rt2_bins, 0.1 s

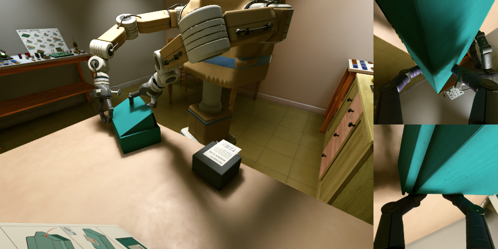R 520 -61 62, 13 50 -86, -39 82 42, 26, tips 0 -23 146, 0 19 146. L 377 -30 118, 33 -61 -72, 91 0 41, 51, tips 0 34 144, 0 -33 146. Base. Camera 543 675 465, -42 -73 -54, -87 49 2

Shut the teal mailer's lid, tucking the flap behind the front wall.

0 128 128 128 128 128 128 187 128 128 128 128 129 128 127 128 129 127 138 128 151 128 128 128 128 128 128 128 128 128
